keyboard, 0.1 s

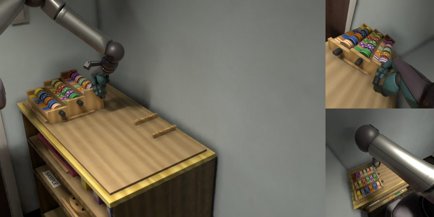R -258 675 1431, 0 100 0, -60 0 80, 20, tips 13 23 125, 25 58 126, 6 58 125, -10 42 56, -21 39 54. Base. Camera 784, 0 46 89, 100 0 0

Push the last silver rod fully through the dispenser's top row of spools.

> r2 s1 i3 j2 x14 thumb -2 -9 2 index 1 4 1 middle 0 3 1
